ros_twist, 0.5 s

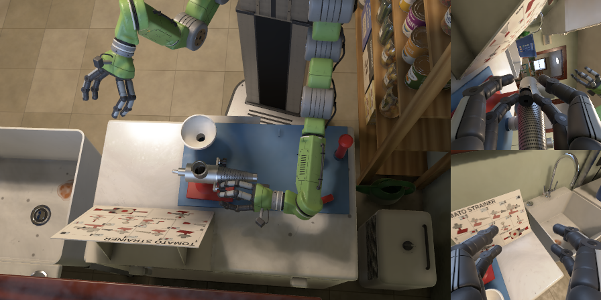R 497 -310 408, 79 -21 -58, -26 -97 0, 84, tips 18 -50 147, 18 50 147, -18 50 147, -18 -50 146. L 587 30 138, 16 -99 -1, -25 -5 97, 36, tips 19 26 147, 18 -26 147, -18 -16 149, -18 18 150. Base. Camera 851 258 1424, -29 -20 -94, -31 95 -10

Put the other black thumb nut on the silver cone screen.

right_twist: {linear: {x: 0.000, y: 0.000, z: 0.000}, angular: {x: 0.00, y: 0.00, z: 0.00}}
right_gripper: {position: 0.085}
right_thumb: {thumb_x: 0.000, thumb_y: 0.000, thumb_z: 0.000}
right_index: {index_x: 0.000, index_y: 0.000, index_z: 0.000}
right_middle: {middle_x: 0.000, middle_y: 0.000, middle_z: 0.000}
right_ring: {ring_x: 0.000, ring_y: 0.000, ring_z: 0.000}
left_twist: {linear: {x: -0.001, y: 0.000, z: 0.003}, angular: {x: 0.04, y: -0.19, z: 0.00}}
left_gripper: {position: 0.039}
left_thumb: {thumb_x: 0.000, thumb_y: 0.004, thumb_z: -0.001}
left_index: {index_x: 0.000, index_y: -0.004, index_z: 0.001}
left_middle: {middle_x: 0.000, middle_y: -0.027, middle_z: 0.007}
left_ring: {ring_x: 0.000, ring_y: 0.029, ring_z: 0.008}
cmd_vel: {linear: {x: 0.000, y: 0.000}, angular: {z: 0.000}}
